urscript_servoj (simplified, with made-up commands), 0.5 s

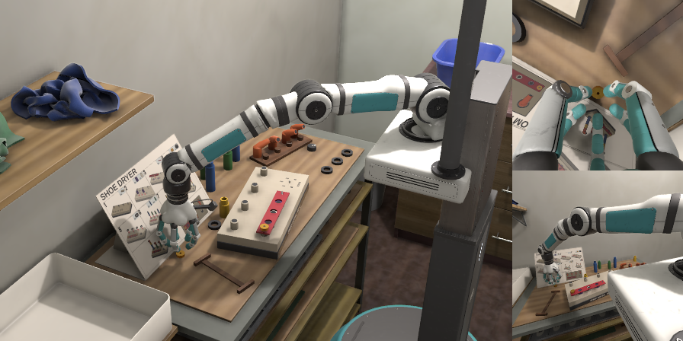R joints -42 78 39 0 62 -29, 610 490 63, 1 0 -100, 32 95 1, 40, tips 0 -28 146, 27 -9 147, 17 23 146, -16 23 146, -26 -8 146. Torso joints 788. Base. Camera -364 1903 1370, 39 -75 -53, -89 -46 0
servoj([-0.7295, 1.3658, 0.6833, -0.0079, 1.0777, -0.5072])
rq_move(191)
set_thumb([0.000, -0.028, 0.146])
set_index([0.027, -0.009, 0.147])
set_middle([0.017, 0.023, 0.146])
set_ring([-0.016, 0.023, 0.146])
set_little([-0.026, -0.008, 0.146])
set_torso([0.788])
set_base([0.000, 0.000, 0.0000])

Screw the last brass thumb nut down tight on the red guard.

servoj([-0.7301, 1.3710, 0.6823, -0.0084, 1.0665, -0.5072])
rq_move(190)
set_thumb([0.000, -0.027, 0.146])
set_index([0.027, -0.009, 0.146])
set_ring([-0.016, 0.024, 0.146])
